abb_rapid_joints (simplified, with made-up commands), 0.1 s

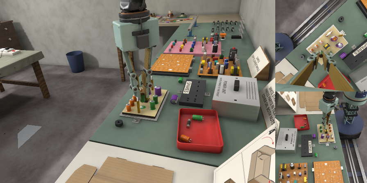R joints 40 44 114 -1 21 -79, 570 -449 82, 0 -1 -100, 64 -77 1, 18. Torso joints 160. Camera -7 -659 417, 82 32 -48, 32 -94 -9
MoveAbsJ [39.7,44.3,114.2,-0.5,21.2,-78.8], v10, fine, tool0;
g_MoveTo 17.6;
Set_torso [160.4];

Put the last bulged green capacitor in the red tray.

MoveAbsJ [41.7,43.4,113.0,0.3,23.7,-86.6], v150, fine, tool0;
g_MoveTo 8.4;
